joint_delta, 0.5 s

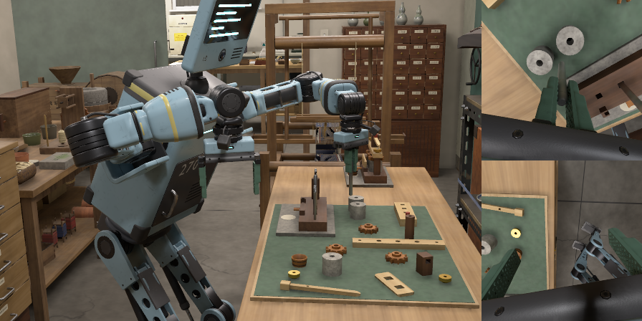R joints 145 67 -98 113 -73 102 -81, 431 -349 264, 0 1 -100, -79 -61 -1, 110. L joints 138 58 -109 108 99 -85 24, 486 312 166, 1 1 -100, -41 -91 -1, 11. Torso joints 399. Base. Camera 1138 -1523 671, -49 84 -24, 87 49 -3

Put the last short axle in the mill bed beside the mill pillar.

R495500497501497496500500 L514506493700494525701489 T503 B500500500
